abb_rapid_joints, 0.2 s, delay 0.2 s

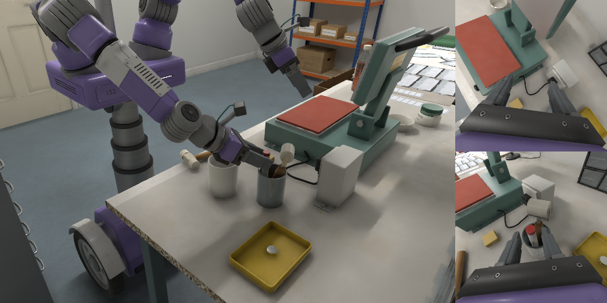R joints 16 73 17 67 47 27 60, 662 -24 125, 44 72 -53, 86 -51 2, 42. L joints -16 53 -6 77 -63 52 -81, 636 163 256, 40 44 -80, 74 -68 0, 72. Torso joints 270. Camera 1049 -575 534, -58 64 -50, 74 68 1
T_ROB_R: MoveAbsJ [16.2,73.4,17.4,67.5,47.1,27.0,60.4], vmax, fine, tool0;
T_ROB_R: g_MoveTo 41.6;
T_ROB_L: MoveAbsJ [-16.2,53.2,-6.0,77.1,-63.5,52.2,-81.5], vmax, fine, tool0;
T_ROB_L: g_MoveTo 72.5;
Set_torso [269.6];

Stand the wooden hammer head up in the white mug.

T_ROB_R: MoveAbsJ [16.7,72.6,17.6,68.6,47.2,26.9,60.0], vmax, fine, tool0;
T_ROB_L: MoveAbsJ [-16.8,52.9,-6.1,78.3,-63.5,52.2,-80.3], vmax, fine, tool0;
